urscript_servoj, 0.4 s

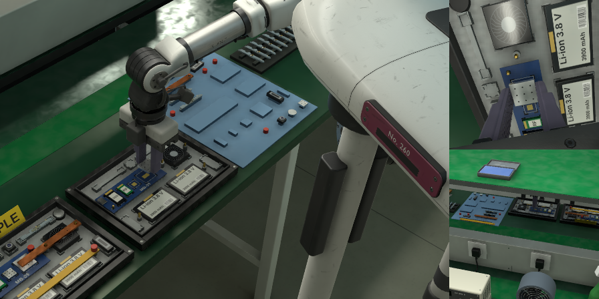R joints 21 96 -99 122 -90 79 -15, 562 256 49, 1 0 -100, -91 -42 -1, 29. Torso joints 580. Base. Camera -419 656 1040, 64 -38 -67, -44 -89 7
servoj([0.3734, 1.6810, -1.7283, 2.1266, -1.5668, 1.3827, -0.2575])
rq_move(188)
set_torso([0.580])
set_base([0.000, 0.000, 0.0000])

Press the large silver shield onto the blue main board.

servoj([0.3581, 1.6791, -1.7282, 2.1213, -1.5685, 1.3811, -0.2466])
rq_move(255)
set_base([0.000, 0.000, -0.0001])
